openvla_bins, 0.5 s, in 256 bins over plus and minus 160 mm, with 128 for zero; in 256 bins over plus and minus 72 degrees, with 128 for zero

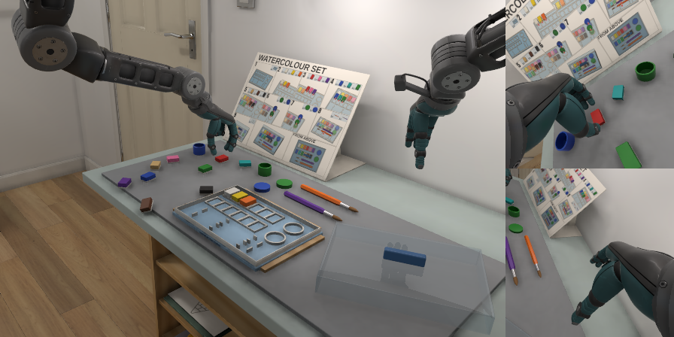R 329 -33 904, -3 92 40, 19 -39 90, 96, tips 15 -12 123, 21 106 124, 4 106 125, -13 107 122. L -87 -56 1248, -4 92 40, -72 25 -65, 37, tips 15 -21 124, 24 -73 125, 7 -73 125, -10 -40 66. Base. Camera 507, 3 -91 -41

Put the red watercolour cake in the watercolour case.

128 128 128 128 128 128 255 128 128 128 128 128 128 128 128 128 128 128 128 128 135 131 128 128 128 98 128 128 128 128 128 128 128 128 128 128 128 128 128 128 128
